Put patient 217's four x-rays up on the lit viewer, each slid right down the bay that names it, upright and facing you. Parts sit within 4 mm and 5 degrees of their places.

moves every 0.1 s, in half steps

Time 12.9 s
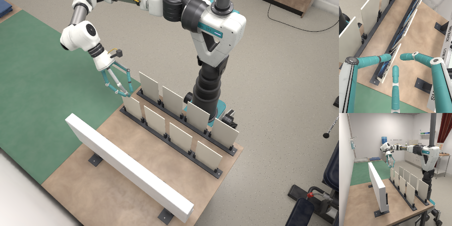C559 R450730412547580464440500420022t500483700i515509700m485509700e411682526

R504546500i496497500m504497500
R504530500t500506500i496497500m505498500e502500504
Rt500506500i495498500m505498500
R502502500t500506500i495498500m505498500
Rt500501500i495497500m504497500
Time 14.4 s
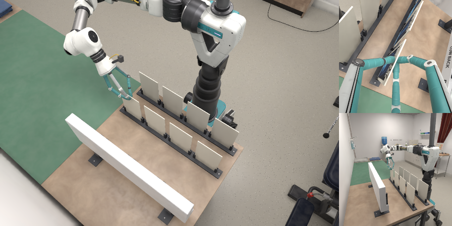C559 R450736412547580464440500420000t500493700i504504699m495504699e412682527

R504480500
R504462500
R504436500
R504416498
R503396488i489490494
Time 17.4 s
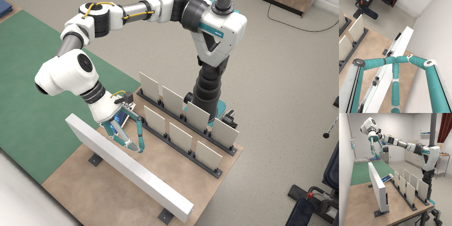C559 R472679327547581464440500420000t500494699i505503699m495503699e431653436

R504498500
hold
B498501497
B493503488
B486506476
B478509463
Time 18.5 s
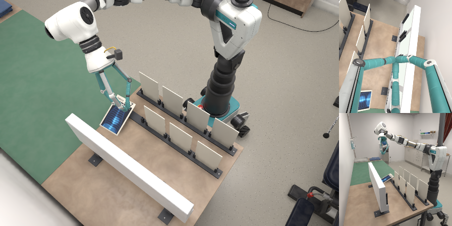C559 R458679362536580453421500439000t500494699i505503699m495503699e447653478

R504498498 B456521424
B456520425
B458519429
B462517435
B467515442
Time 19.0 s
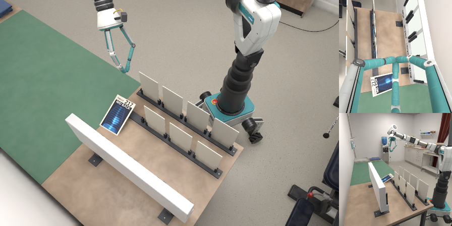C559 R454679402522580445407500463000t500494699i505503699m495503699e475653516

B472512451
B478509463
B485506476
B493503488
hold
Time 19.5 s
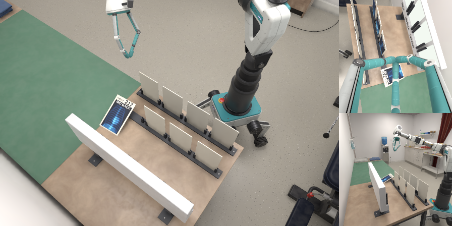C559 R456679420515580442403500475000t500494699i505503699m495503699e491653531

hold
hold
hold
hold
hold
R498506504500506498500i496497498m504497498
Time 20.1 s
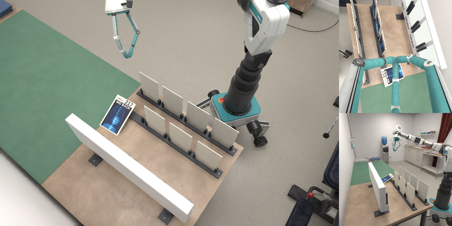C559 R456679420515580443403500474000t500494699i505503699m495503699e491653531

R491516513499512494500t500500499i500500499m501499499
R479532526497522488500t500494500i505503500m495503500
R470546535496530483500t500491500i508504500m492504500
R466556541494536479500
R463560545492538477500t500496500
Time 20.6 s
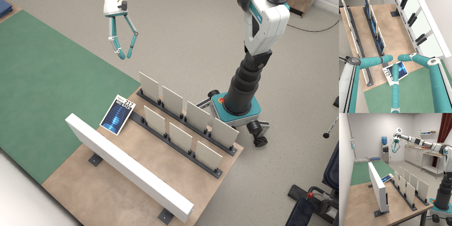C559 R451686425513578439401508489015t500486699i512507699m488507699e490658539

R465564545492540475500
R468566543492540475500
R472568541492540475500
R474568540492540475500
R478566538491538473500
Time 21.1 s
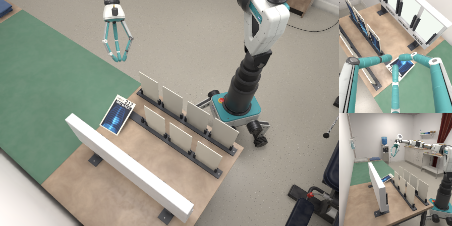C559 R444698433508573432404523514018t500485699i513507699m487507699e490668553

R480566536491538471500e510546559
R482568534491538471500
R485568533491536471500
R487568531489536471500
R487566529487536471500
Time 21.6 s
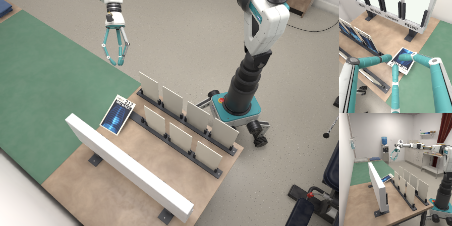C559 R439713440503566425419545537018t500485699i513507699m487507699e492677564

R489566527487536471500
R493566525487534469500
R494566521487534469500
R496564520487532467500
R498564516487532467500
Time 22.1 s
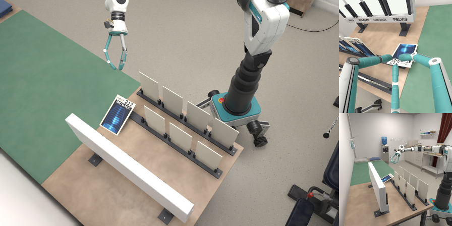C559 R437725445498560420440563549018t500485699i513507699m487507699e495687573

R501562514487532467500
R501562512485532466500e518544526
R501562510485530466500
R503560508485530466500
R504558504483530466500
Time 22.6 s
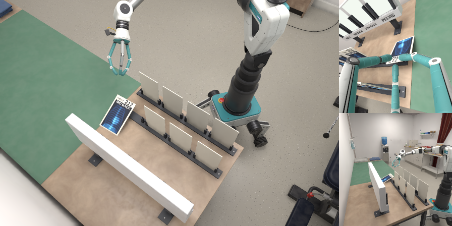C559 R436739448493552415471581551018t500485699i513507699m487507699e499696578

R506556501483528466500
R506556499483528464500
R507554495481526464500
R507552491481526464500
R509550487481524466500
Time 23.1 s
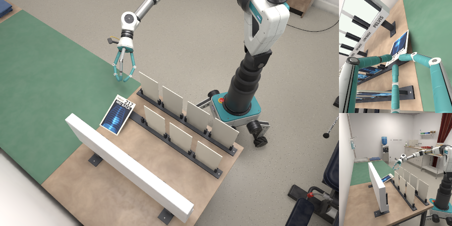C559 R436751447488543411502590543018t500485699i513507699m487507699e503707580

R510548483481522470500
R510550479484518480500
R510546477485512490500
R508532481
R505518488494504501500
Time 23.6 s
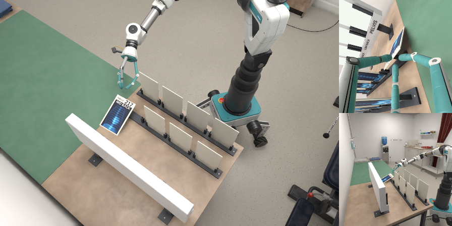C559 R438760443483535408519593532018t500485699i513507699m487507699e506719578

hold
hold
hold
hold
R501500486
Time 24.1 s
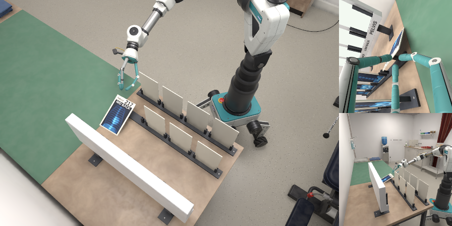C559 R437761443482533408519593530018t500485699i513507699m487507699e507721578

R499506474
R498510464
R496512461
R495510465
R497508468
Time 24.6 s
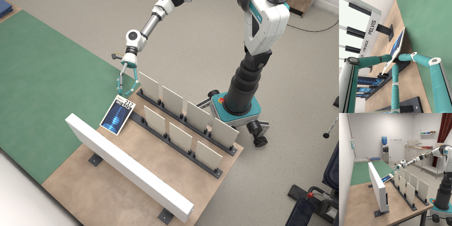C559 R436763436482533407519593530018t500485699i513507699m487507699e505723573

R497508470
R497506472
R497506472
R496506476
R500504482
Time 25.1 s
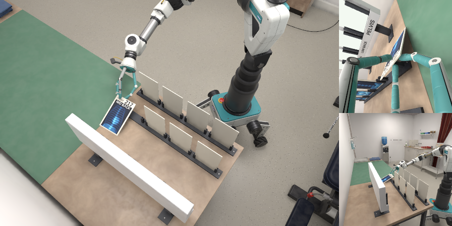C559 R435765430482533408519593530018t500485699i513507699m487507699e504725567

R501500490
hold
Rt500502500i498499500m502499500
Rt500505500i496498500m503498500
Rm503498500
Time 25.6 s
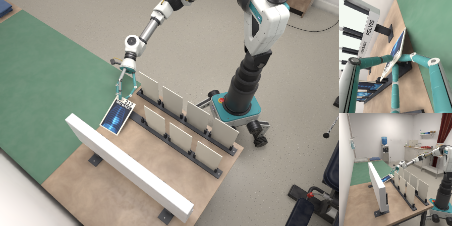C559 R435765430482533408519593530012t500488699i511506699m489506699e503725566

Rt500505500i496498500m503498500
Rt500505500i496498500m503498500
Rt500505500i496498500m504498500
Rt500499500i496497500m499500500
Ri496497500
